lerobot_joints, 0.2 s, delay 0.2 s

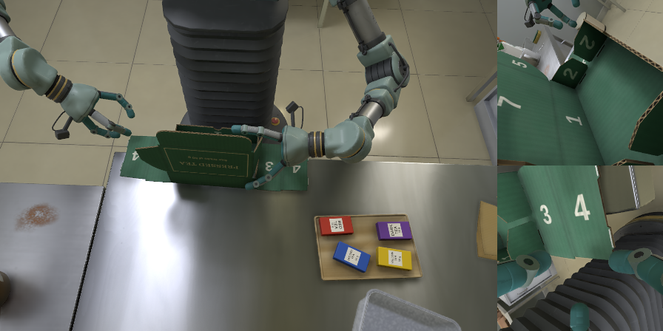R joints 63 75 -77 116 -84 61 -31, 403 -248 58, 9 67 -74, -73 -47 -51, 56, tips 0 -36 147, 31 18 146, -31 18 146. L joints 36 39 -38 97 -85 76 152, 468 70 85, -4 -96 -28, -86 18 -47, 142, tips 0 88 143, 75 -42 144, -78 -46 142. Torso joints 361. Base. Camera 867 75 789, -45 0 -89, -4 100 2
{"right_j1.pos": 62.8, "right_j2.pos": 74.9, "right_j3.pos": -77.0, "right_j4.pos": 115.6, "right_j5.pos": -84.1, "right_j6.pos": 61.1, "right_j7.pos": -31.4, "right_grip.pos": 40, "right_thumb_x.pos": 0.0, "right_thumb_y.pos": -36.2, "right_thumb_z.pos": 146.6, "right_index_x.pos": 31.3, "right_index_y.pos": 17.9, "right_index_z.pos": 146.3, "right_middle_x.pos": -31.4, "right_middle_y.pos": 17.7, "right_middle_z.pos": 146.1, "left_j1.pos": 36.3, "left_j2.pos": 39.2, "left_j3.pos": -38.5, "left_j4.pos": 96.5, "left_j5.pos": -84.7, "left_j6.pos": 75.7, "left_j7.pos": 152.0, "left_grip.pos": 100, "left_thumb_x.pos": 0.0, "left_thumb_y.pos": 88.3, "left_thumb_z.pos": 143.3, "left_index_x.pos": 74.6, "left_index_y.pos": -42.5, "left_index_z.pos": 144.0, "left_middle_x.pos": -77.5, "left_middle_y.pos": -46.0, "left_middle_z.pos": 142.2, "t1.pos": 360.6, "forward.pos": 0.0, "left.pos": 0.0, "turn_left.pos": 0.0}

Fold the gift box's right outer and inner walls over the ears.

{"right_j1.pos": 60.2, "right_j2.pos": 73.7, "right_j3.pos": -79.4, "right_j4.pos": 115.8, "right_j5.pos": -85.6, "right_j6.pos": 55.4, "right_j7.pos": -28.9, "right_grip.pos": 40, "right_thumb_x.pos": 0.0, "right_thumb_y.pos": -36.6, "right_thumb_z.pos": 146.6, "right_index_x.pos": 31.8, "right_index_y.pos": 17.8, "right_index_z.pos": 146.3, "right_middle_x.pos": -31.7, "right_middle_y.pos": 17.8, "right_middle_z.pos": 146.1, "left_j1.pos": 36.3, "left_j2.pos": 39.2, "left_j3.pos": -38.5, "left_j4.pos": 96.5, "left_j5.pos": -84.7, "left_j6.pos": 75.7, "left_j7.pos": 152.1, "left_grip.pos": 100, "left_thumb_x.pos": 0.0, "left_thumb_y.pos": 90.6, "left_thumb_z.pos": 142.1, "left_index_x.pos": 76.6, "left_index_y.pos": -43.5, "left_index_z.pos": 143.0, "left_middle_x.pos": -78.8, "left_middle_y.pos": -47.2, "left_middle_z.pos": 140.9, "t1.pos": 360.4, "forward.pos": 0.0, "left.pos": 0.0, "turn_left.pos": 0.0}
